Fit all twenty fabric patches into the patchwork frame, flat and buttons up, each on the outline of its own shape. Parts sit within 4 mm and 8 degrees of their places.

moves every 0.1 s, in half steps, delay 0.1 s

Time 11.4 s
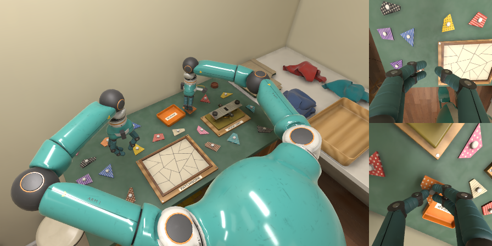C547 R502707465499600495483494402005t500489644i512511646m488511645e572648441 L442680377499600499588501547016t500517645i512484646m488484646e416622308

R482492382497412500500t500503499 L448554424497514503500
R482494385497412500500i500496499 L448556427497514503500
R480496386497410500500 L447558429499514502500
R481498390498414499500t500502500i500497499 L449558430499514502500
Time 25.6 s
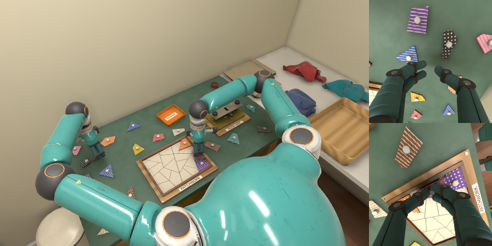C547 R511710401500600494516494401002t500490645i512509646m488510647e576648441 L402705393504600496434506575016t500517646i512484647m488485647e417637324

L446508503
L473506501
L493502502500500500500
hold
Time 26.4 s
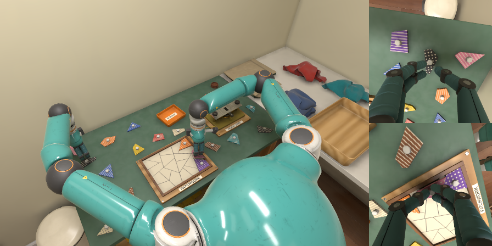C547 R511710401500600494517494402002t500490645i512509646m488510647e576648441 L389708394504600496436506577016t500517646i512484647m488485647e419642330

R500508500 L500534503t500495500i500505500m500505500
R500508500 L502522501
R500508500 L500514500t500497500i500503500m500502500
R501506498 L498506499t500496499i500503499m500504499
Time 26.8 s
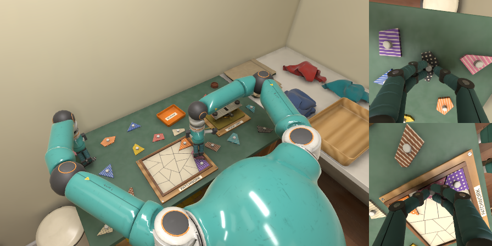C547 R511711401501600495519495402002t500490644i512509646m488510647e576649441 L389716394504600495438506578010t500514646i512487647m488487647e420646330

R504504498 Lt500494497i500505498m500505498
Lt500493497
Rt500503499i500498500m500496499 L498498499t500493497i500506498m500506498
R500500500t500501500i500499500m500499500 L498468499
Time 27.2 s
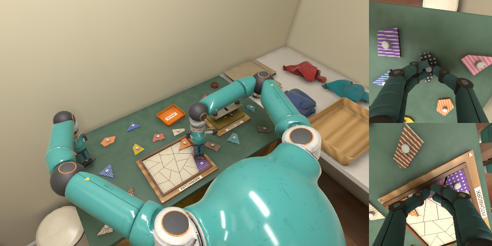C547 R511712401501600495519495402002t500490644i512509646m488511647e576649441 L389717394503600496438506578008t500513645i512488646m488489646e420646330

R500498500t500499500i500501500m500501500 L500438500t500494498i500504499m500504499
Rt500498500i500502500m500502500 L502450501t500497499i500502499m500502499
Rt500496500i500504500m500503500
Rt500496500i500504500m500504500 Li500503499
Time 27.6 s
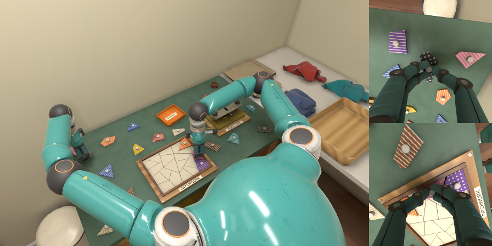C547 R511712401501600495519495402005t500489645i512510646m488512647e576649441 L389708394503600496438505578004t500511645i512490646m488491646e419642330

Lm500503499
Ri500503500
R500494500t500498501 L507498501500506500500t500496499
R500480500i500502500 L520494501500520500500e498488490
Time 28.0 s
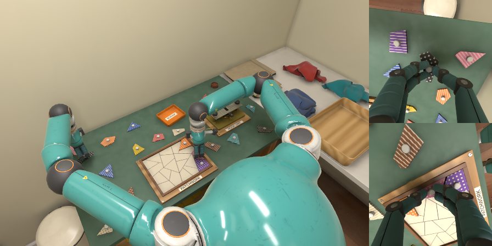C547 R511712401501600495519495402012t500485645i512514646m488515647e576649441 L389708394503600495438506578004t500511645i512489646m488491646e419642330

R504468511 L539490503502536501500i500504499e494480485
R515464533500498500500t500499500 L561490508500556500500t500495498m500504499e497480487
R524464556500496500500m500500499 L578490509500572500500
R531464576500494500500 L588492509500580500500
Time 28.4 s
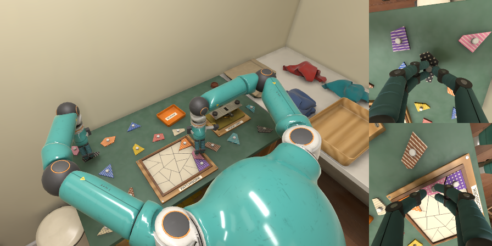C547 R513706404501600495520495402015t500484646i512515647m488516647e579646442 L398707395502600495461505592004t500511645i512490646m488491646e419638327

R536464586500494500500 L592494510500586500500
R536462586500494500500 L592494510500586500500
R536464586500492500500 L592494510500586500500t500496499m500503499
R536466589500492500500 L593496509498586499500
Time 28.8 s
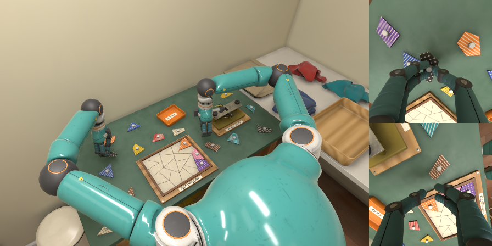C547 R519698422500600495524495403015t500483645i512516647m488516646e592641442 L417705397498600495523505597004t500511645i512490646m488491646e419636326

R536476589500494500500 L593498509498586499500t500497499i500503499
R538490590501494498500 L592498510500584500500m500502499e512492523
R538498593501492498500 L592500510500586500500t500498499i500502499e516492528
R540500594500492500500 L591500509498586499500t500499499i500501499m500501499
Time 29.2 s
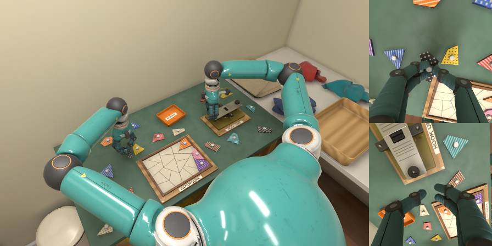C547 R527693442501600495529495404015t500483645i512516647m488516646e601639441 L438704399495600497578506563004t500511646i512490646m488491646e421635330

R540500594502492501500 L592498510498586499500
R538502593503492500500 L593502509500586500500t500497499i500502499
R538502593501492498500 L592502510501586498500t500495498i500504499m500504499
R538506590500492500500 L591502509500584497500t500494498i500505499
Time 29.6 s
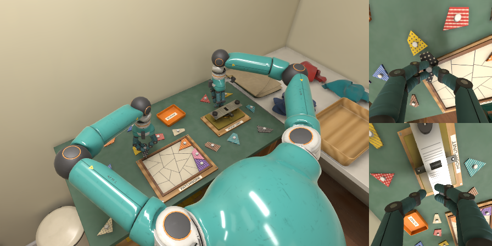C547 R534693460500600495534495406015t500483645i512516647m488516646e605640440 L455704401494600499599506510005t500512645i512489646m488490646e425635338

R538512590502494501500 L591502509498584499500m500505499e535502546
R538522590503494500500e482506503 L592504510500586500500i500505498e536496545
R537530587501492498500 L592506510500586500500m500504498e540504546
R534532585502492501500 L591506509500586500500t500496499i500503499m500503499
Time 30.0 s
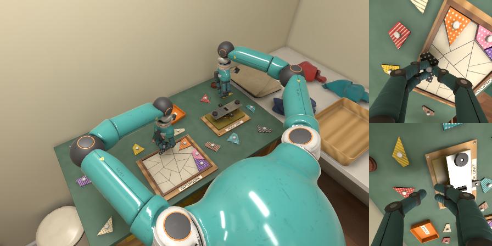C547 R543696483501600495539495408015t500483645i512516647m488516646e602641441 L478705404496600502580505441004t500511645i512490647m488491647e432636347

R532536581502494501500 L583508508498580499500t500497499i500502499m500502499
R530534574501494498500 L572510507501568498500t500498499m500501499
R525526559501494498500 L550514505501548498500i500501499
R516518541 L523524503500522500500t500499499
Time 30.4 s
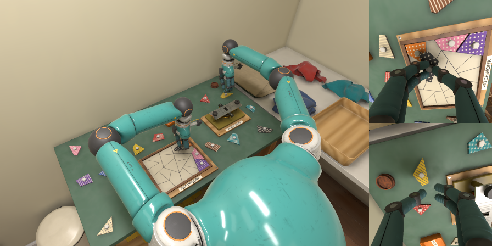C547 R550703501501600495544495410015t500483645i512516647m488516646e592646442 L497707406498600504533505406004t500511646i512490646m488491646e441638357

R508510525 L506526499500506500500t500497499i500502499
R504504511 L498514499t500494498i500505499m500504499
hold
R500500500 L500500500m500505499
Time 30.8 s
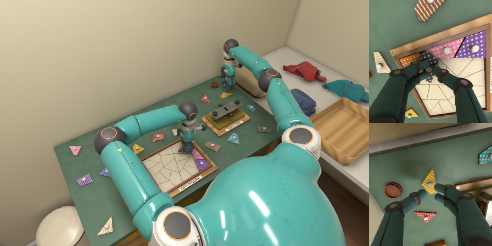C547 R552706507501600495546495411015t500483645i512516647m488516646e584648442 L499711406499600504523505403004t500511645i512490646m488491646e443641358

Li500505498
R500510500500498500500 L500502500t500497499i500503499m500503499
R500530500500494500500 L500504500t500498499i500502499m500502499
R500544500500494500500 L500506500m500501499
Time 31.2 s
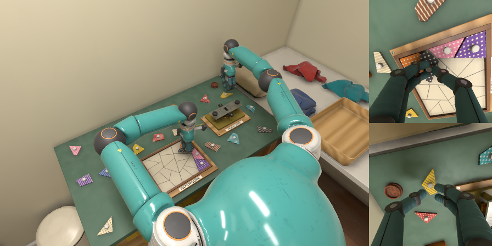C547 R552706507501600496546496411015t500483645i512516647m488516646e584648442 L499711406499600505523505403004t500511645i512490647m488491647e443641358

R500540500500496500500 L500508500t500499499i500501499
R499530502t500505500i500495500m500496500 L500508500m500501500
R500520500 L500508500t500497499i500502499
R500510500t500505500i500495500m500496500 L500506500t500495498i500504499m500503499
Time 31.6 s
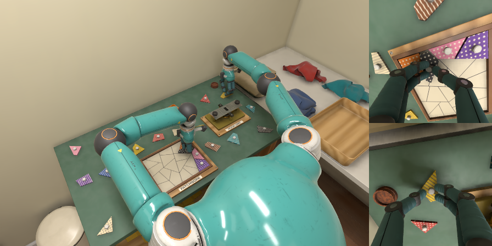C547 R552715507501600496549496413014t500484645i512515647m488515646e583652442 L499713406499600504523505403005t500512645i512490646m488491646e443642358

Rt500501500i500499500m500499500 L503504503t500494498i500505498m500504498
Rt500503499i500497499m500497499 L503504505m500505498
Rt500505498i500496498m500496498 L502502504m500504498
R500488500 L500500503t500497499i500502499m500502499
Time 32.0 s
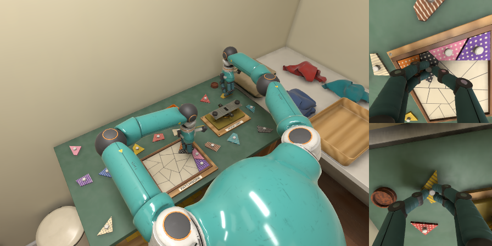C547 R552715507501600496549496413006t500488645i512511647m488513646e583653442 L500714407499600504523505403004t500511645i512490646m488491646e443643359

R500454500i500496499m500495499 Lt500499500i500500501m500501500
R500440500i500497499m500496499 L500498500t500502500i500498500m500499500
R501464498 Lt500503500i500497500m500497500
R500490500t500505498 Lt500504500i500496500m500496500
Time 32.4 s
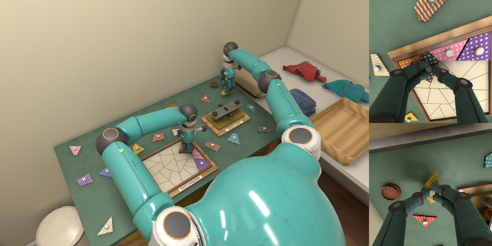C547 R552708507501600496549496413004t500490645i512509646m488511646e584649442 L500713407499600504523505403005t500512645i512489647m488490647e443643359

L499500502t500504500i500496500m500496500
Lm500496500
R492498494500498500500 L500492500
R480494484500494500500 L500476500
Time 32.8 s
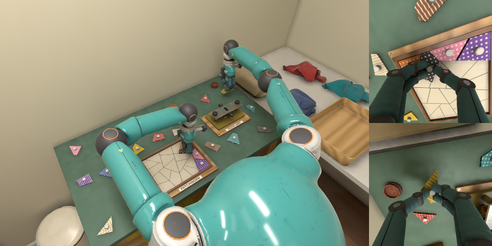C547 R552707507501600496549496413003t500490644i512509646m488511646e584648442 L500713407499600504523505403014t500516645i512485647m488486647e443643359

R462486467500490500500 L484468495500496500500m500499500
R442480448500486500500 L450474482500488500500
R426474432500482500500 L420482471500482500500
R419472422500478500500 L401488466500478500500e438480434
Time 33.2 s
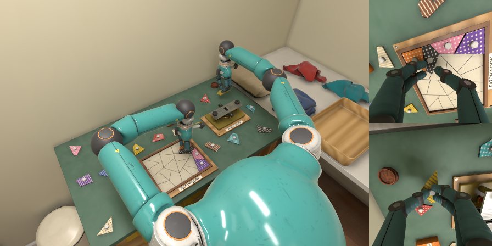C547 R544704500501600496555496417003t500490644i512509646m488511646e588646442 L495708406498600505527505404015t500517645i512484647m488485647e439640355

R417472415500476500500 L393490464500474500500e437484425
R418478410499476502500 L393492464498474499500e441488421
R421490410497478500500 L394496463497474500500e448494422
R421494407499476502500 L393492464499474502500
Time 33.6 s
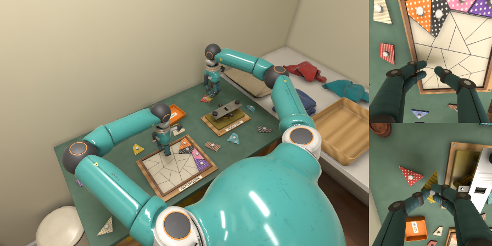C547 R527698481502600497569496427003t500490644i512509646m488511646e589644442 L473706397498600504544504410015t500517645i512484647m488484647e426637339

R426504404498476499500 L394498463499474502500
R429504401498476499500 L393496464500474500500
R433508399499476502500 L393498464500476500500
R435512399499478502500 L394500465500476500500e480492432
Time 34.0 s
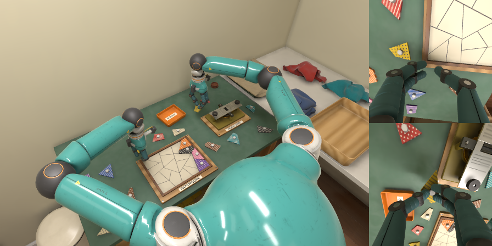C547 R511698460504600497581495441003t500490644i512509646m488511646e581644442 L449705389497600504561504421015t500517645i512484647m488484647e417636322

R436516394497476500500 L393500464499474502500
R441518395498476499500e446504490 L394502463499474502500
R443518392500476500500 L394504463500474500500
R446516392499478502500 L393504464502474501500
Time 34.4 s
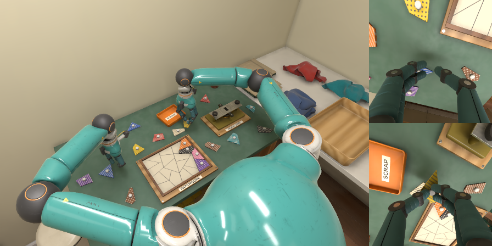C547 R498702437504600497590495456003t500490644i512509646m488511646e571646440 L426705381497600502575504434015t500517645i512484647m488484647e413635307

R454516398499480502500 L397504465502476501500
R462516410500482500500 L403506467499476502500
R473518435500486500500 L419508473499480502500e500498484
R487526469 L443510482500486500500
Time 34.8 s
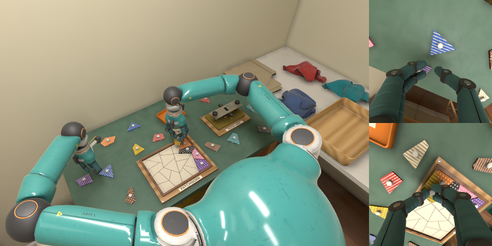C547 R489705416504600498595495470003t500490644i512509646m488511646e558648436 L406706374496600503585504448015t500517645i512484647m488484647e412636299

R498528493 L468506489500492500500
L488504496
L497500500
Rm500495498
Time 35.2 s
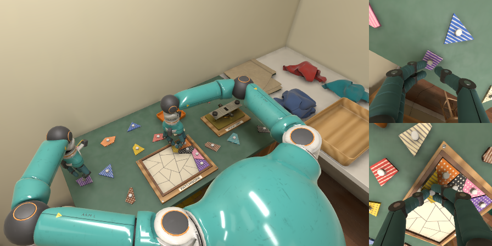C547 R487710410504600498596495474003t500490644i512509646m488511646e555651435 L395707370496600502590504456015t500517645i512484647m488484647e412636297

hold
R499502502 L500510500
R499504502 L500530500500504500500
R499506502 L501544498500506500500
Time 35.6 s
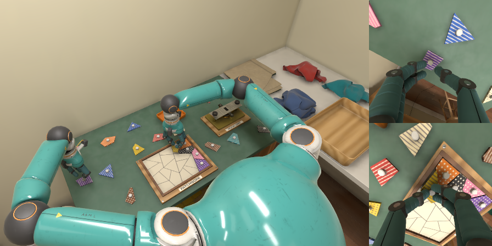C547 R487710410504600498596495474003t500490644i512509646m488511646e556651435 L395708370496600502590504456015t500517645i512484647m488484647e412636297

R499508502 L503540500
R500510500 L502530501t500496500i500505500m500505500
R500508500 L500520500
R500506500 L498510499t500496500i500505500m500505500
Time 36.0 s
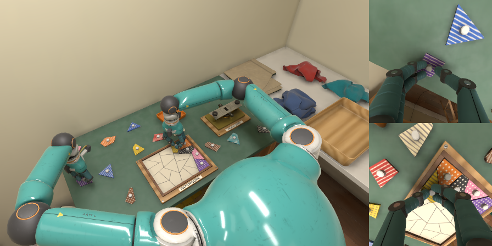C547 R487711411504600498596495474003t500490644i512509646m488511646e555651435 L395716370496600502588504454014t500516645i512485647m488485647e412639298

R502506501 Li500501499m500502499
Lt500497498i500503498m500503498
R500500503 L500506500t500496498m500504498
Rt500502499i500499500m500497499 L500490500t500495498i500504499m500505498
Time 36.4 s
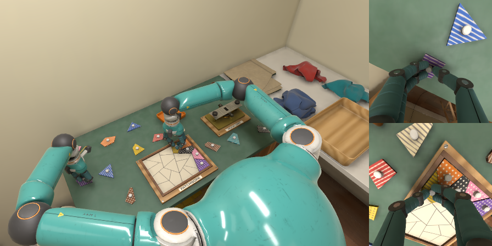C547 R487712411504600498596495474003t500490644i512509646m488511646e556652435 L395717370496600502588504454007t500512645i512489646m488488646e412640298

R500498500t500501500i500499500m500499500 L500454497
Rt500499500i500501500m500501500 L498440499
R500498500t500497500i500503500m500503500 L500464500
Rt500497500i500504500m500504500
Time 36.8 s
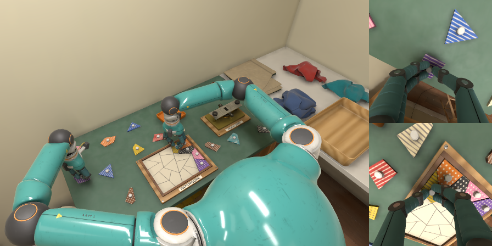C547 R487712411504600498596495474005t500489645i512510646m488512646e556652435 L395709370496600502588505454004t500511644i512490646m488489646e412637297

Rm500503500 L500500500
Rt500498500i500503500m500501500
R501494498t500498500m500501500 L506496499500494500500
R500480500t500498500i500502500 L520492498500480500500
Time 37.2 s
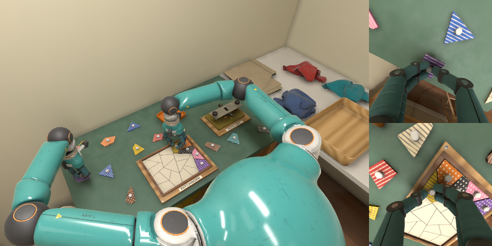C547 R487712411504600498596495474011t500486645i512513646m488515646e556652435 L395708370496600502588504454004t500511644i512490646m488489646e412637297

R504472511500502500500t500498500 L538490497500460500500
R515472533500506500500 L558490495500440500500e503484500
R526478557500512500500 L573490495500424500500
R533484576500516500500 L582492494500414500500
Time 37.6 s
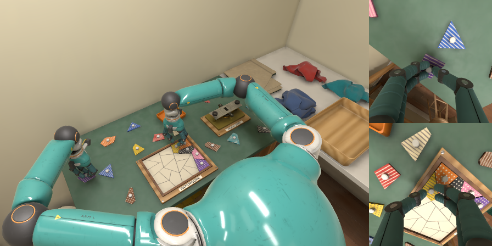C547 R488707414504600498596495472015t500484645i512515646m488516646e558649436 L403706369495600500598505480004t500511644i512490646m488489646e412635296

R539490588500520500500 L583494493500408500500
R541492592500520500500 L583494496500408500500
R542494591500520500500 L585496494498408499500t500497499
R541494590500520500500 L586498493498408499500e502490517
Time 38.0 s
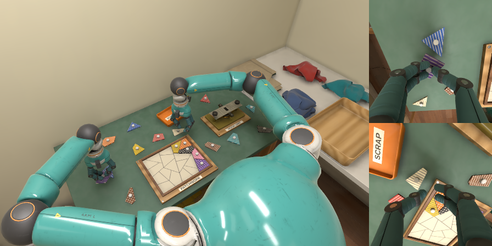C547 R496704432504600497591496459015t500483645i512515646m488516646e568647440 L421705368495600497589506545004t500510644i512491646m488489646e413633297

R539494591501522498500 L585498494501406498500e504490521
R541496592501522498500 L585498494501406498500e504492524
R542500591500520500500 L583502493498408499500e505496532
R541500590502520501500 L583500493500408500500e505498532
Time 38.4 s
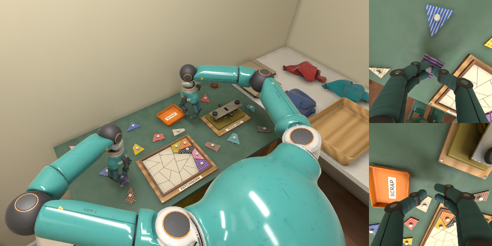C547 R504703453504600496583495445015t500483645i512515646m488516646e576647441 L440704367498600495540505592004t500511644i512491646m488489646e413632302

R541500590502520501500 L585502494500406500500e505498535
R541502590501520498500 L583504493501406498500e508498538
R541502592501520498500 L583504493501406498500e512496543
R541506590500520500500 L583508493498408499500e512498549
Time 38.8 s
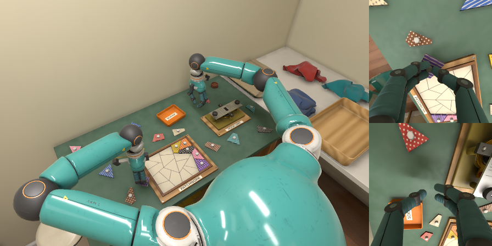C547 R513703473502600496574496432015t500483645i512515646m488516646e578646442 L458705365501600495472505596004t500511644i512491646m488489646e414631310

R539502586502520501500 L579506495498414499500e514498550
R533510573503518500500 L569510494498424499500e512504546
R525506561503514500500 L551514495501442498500e512506536
R518510541500510500500 L525528497501472498500e505512522
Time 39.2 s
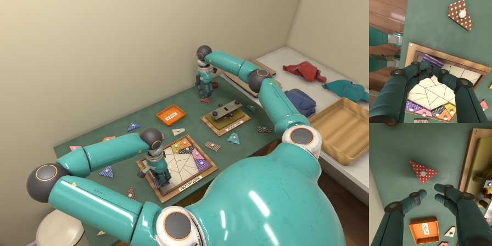C547 R520704492501600496563496422015t500483645i512515646m488516646e572647440 L475706364504600496421505561004t500511644i512491646m488489646e417631320

R511510524 L506528499
L500512500
L498504499
hold
